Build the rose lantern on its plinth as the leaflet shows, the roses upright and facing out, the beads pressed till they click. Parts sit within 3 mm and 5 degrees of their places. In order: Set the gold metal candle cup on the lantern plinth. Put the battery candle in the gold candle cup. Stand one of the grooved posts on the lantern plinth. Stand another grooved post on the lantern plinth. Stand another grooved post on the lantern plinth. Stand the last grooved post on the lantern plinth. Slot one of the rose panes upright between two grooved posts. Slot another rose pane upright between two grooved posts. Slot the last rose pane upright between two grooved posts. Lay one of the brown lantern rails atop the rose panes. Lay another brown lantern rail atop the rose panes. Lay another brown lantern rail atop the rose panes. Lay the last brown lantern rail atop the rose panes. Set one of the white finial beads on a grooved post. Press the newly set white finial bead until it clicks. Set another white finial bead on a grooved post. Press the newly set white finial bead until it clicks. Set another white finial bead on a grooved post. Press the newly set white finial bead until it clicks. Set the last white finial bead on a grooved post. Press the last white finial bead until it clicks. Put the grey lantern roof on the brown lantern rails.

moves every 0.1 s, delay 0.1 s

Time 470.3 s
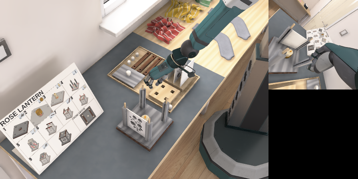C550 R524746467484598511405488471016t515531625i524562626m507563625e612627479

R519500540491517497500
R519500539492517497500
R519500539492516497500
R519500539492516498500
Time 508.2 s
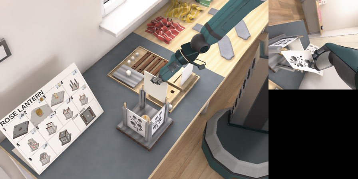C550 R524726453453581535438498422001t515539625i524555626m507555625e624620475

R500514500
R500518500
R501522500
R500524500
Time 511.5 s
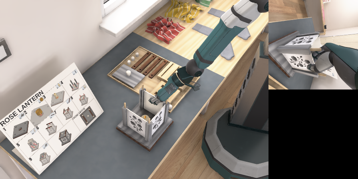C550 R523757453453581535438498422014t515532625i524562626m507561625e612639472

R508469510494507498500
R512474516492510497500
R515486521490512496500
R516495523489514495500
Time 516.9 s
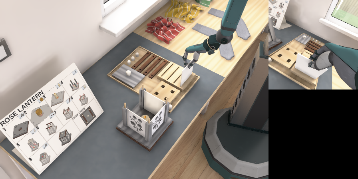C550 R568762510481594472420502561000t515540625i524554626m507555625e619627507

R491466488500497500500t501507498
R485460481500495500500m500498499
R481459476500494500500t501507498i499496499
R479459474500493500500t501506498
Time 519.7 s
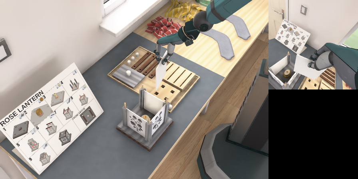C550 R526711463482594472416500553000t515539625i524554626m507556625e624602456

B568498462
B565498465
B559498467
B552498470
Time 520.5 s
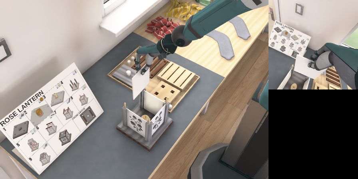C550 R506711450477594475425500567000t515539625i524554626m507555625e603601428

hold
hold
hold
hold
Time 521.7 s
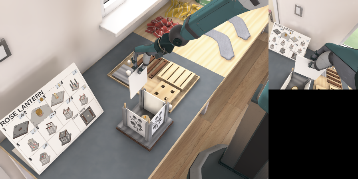C550 R502711451475593475426498568000t515539625i524554626m507556625e600603428

R493527501
R499523500500500501500
R501516500
R500510500
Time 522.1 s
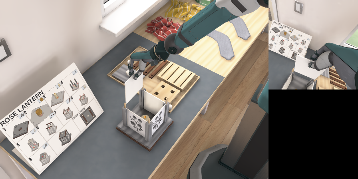C550 R500720451474593475426498568000t515539625i524554626m507556625e594608430

R500507501
R500503501
R501501500
hold
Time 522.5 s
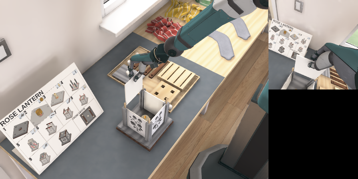C550 R500722452474593475426497568000t515539625i524554626m507556625e593609430

hold
R500502500
R500505499500500501500
R500506499
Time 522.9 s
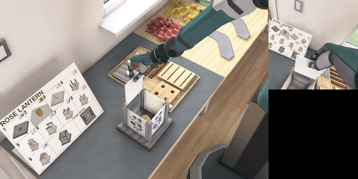C550 R500723451473593475427497568000t515539625i524554626m507555625e592609430

R500506499
hold
hold
hold
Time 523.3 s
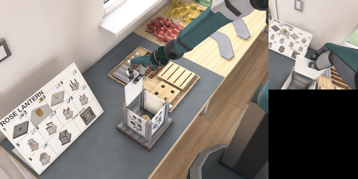C550 R500724451473593475427497568000t515539625i524554626m507555625e592610431

hold
R500503500
R500507500
R500511500
R500514500
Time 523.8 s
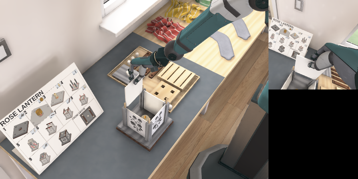C550 R500727451473593475427497568000t515539625i524554626m507555625e590612431

R500518500
R500521500
R501524500
R500525500
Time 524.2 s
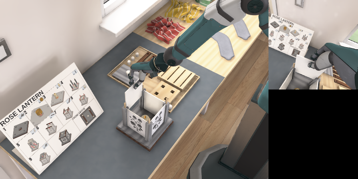C550 R500736451473593475426497568000t515539625i524554626m507555625e586617432

R500526500
R500526500
R501525500
R501525501
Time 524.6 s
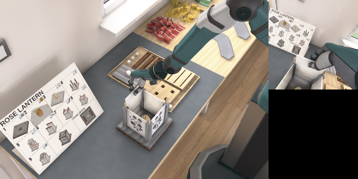C550 R500747451473593475426497568000t515539625i524554626m507555625e580624434

R500524501
R500522500
R500517500
R500512500
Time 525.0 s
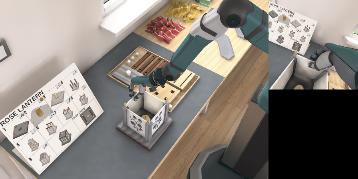C550 R500756451473593475426497568000t515539625i524554626m507556625e576631435

R501508500
R501505500
hold
hold
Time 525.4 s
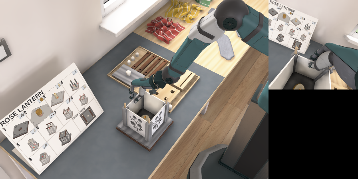C550 R500758451473593475427497568000t515539625i524554626m507556625e575633436

R500500500
hold
Rt501504499i500498499m499498499
Rt500501500i500499500m500499500
Rt500499500i500501500m500501500
Rt500497500i500503500m500503500
Rt500495500i501509501m500505500
Rt500493499i500510500m500507500
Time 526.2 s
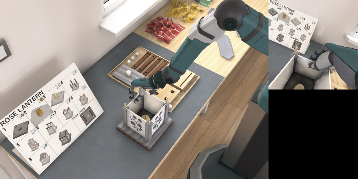C550 R500758451473593475427497568005t515537625i524556626m507558625e575633436

Rt501495499i499505499m500503500
Rt501498500i499500499
hold
hold
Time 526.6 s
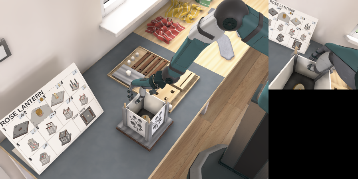C550 R500758451473593475427497568015t515532625i524562626m507562625e575633436

R500493500
R500485502
R502473509500501499500
R503465518501502499500
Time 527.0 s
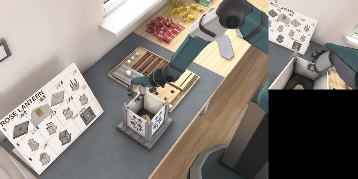C550 R500752453473593475427497568015t515532625i524562626m507561625e577628436

R504470533502503498500
R506481546503505497500
R507491554503505496500
R507497557503505496500
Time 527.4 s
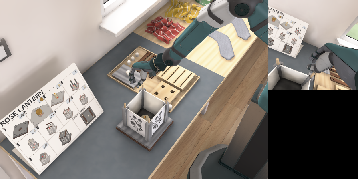C550 R502743470475595480431497572015t515532625i524562626m507561625e583623441

R508500558503505496500
R508500558503505496500
R508499558503505496500
R509500558502505496500
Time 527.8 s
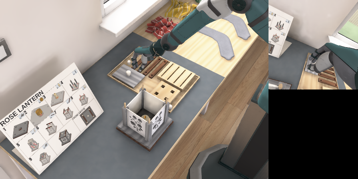C550 R505743493480597485436499577015t515532625i524562626m507561625e585627451

R509500558502504496500
R508501557503503496500
R507508552502503497500
R507516545502503497500
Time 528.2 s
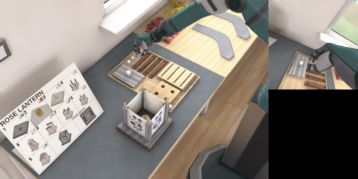C550 R508745516484598488440500580015t515532625i524562626m507561625e587635461

R506525533
R504530520
R502527509
R501519503
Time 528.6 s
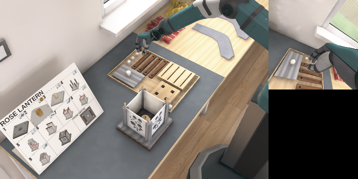C550 R509756526487599490441501581015t515532625i524562626m507561625e586646467

R501510501
R501504500500500500500
hold
hold
hold
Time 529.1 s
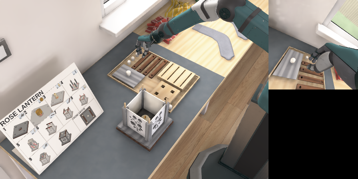C550 R509758526486599490441500581015t515532625i524562626m507561625e585648467

Rt500496500i500506501m499497497
Rt499482502i498521502m498486485
Rt500468501i496533501m499482468
Rt500462498i492535497m501488460
Rt501472496i495524495m501496470
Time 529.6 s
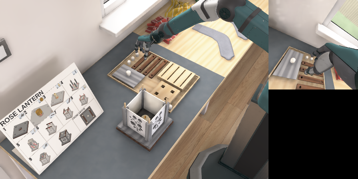C550 R509758526486599490441500581051t515503626i520594627m505543593e585648467

Ri496511496m501499485
Rm500499494
Rm500500495
hold
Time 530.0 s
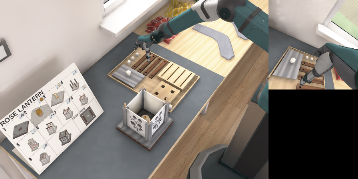C550 R509758526486599490441500581069t516488623i516601625m506543576e585648467

Rm500501498
B495500505
B485500513
B472499524
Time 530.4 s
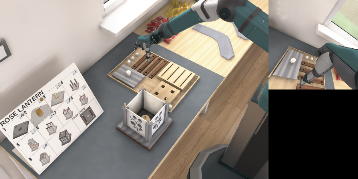C550 R509758526487599490440500580070t516488623i516601625m506544574e586648468

B461499534
R500500500 B451498542
B443497549
B437497554
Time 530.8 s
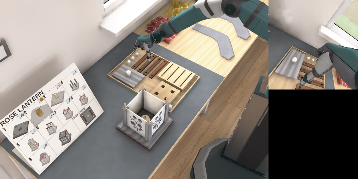C550 R508758524488599488431500573070t516488623i516601625m506544574e592648476

B433497555
R500500500 B432496557
B433496557
B437497552
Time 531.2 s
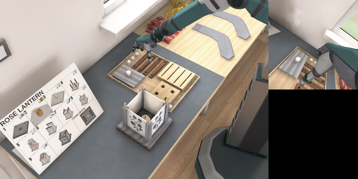C550 R508758523490599486420500560070t516488623i516601625m506544574e598648489

B443497546
B451498541
B460499532
R500500500 B472499523
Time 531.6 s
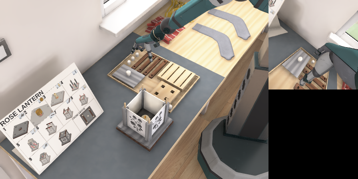C550 R508758523492599485413500550070t516488623i516601625m506544574e602648500

B484499514
R500500499
R500500499
hold
